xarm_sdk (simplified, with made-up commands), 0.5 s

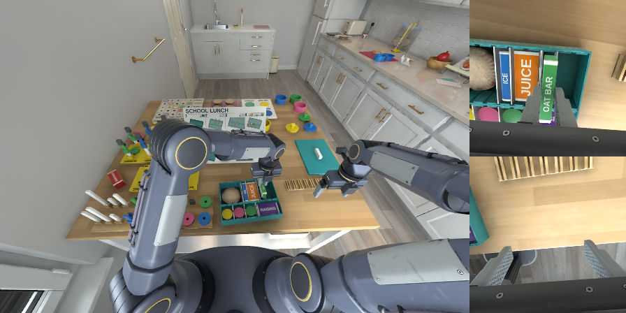R 321 -369 161, 0 0 -100, 0 -100 0, 97. L 411 -135 104, 0 0 -100, 9 -100 0, 17. Base. Head -2 49. Camera 50 -4 693, 66 -2 -75, -3 -100 0
right.set_servo_cartesian([321.3, -369.1, 161.3, 180.0, 0.1, 0.2])
right.set_gripper_position(753)
left.set_servo_cartesian([411.2, -134.6, 103.5, -179.7, 0.0, 5.1])
left.set_gripper_position(131)
base.move(0.0, 0.0, 0.0)
head.move(-1.6, 48.7)

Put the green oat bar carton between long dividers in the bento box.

right.set_servo_cartesian([321.5, -368.2, 161.3, 180.0, 0.1, 0.2])
left.set_servo_cartesian([411.3, -132.5, 103.8, -179.7, 0.0, 5.0])
left.set_gripper_position(109)
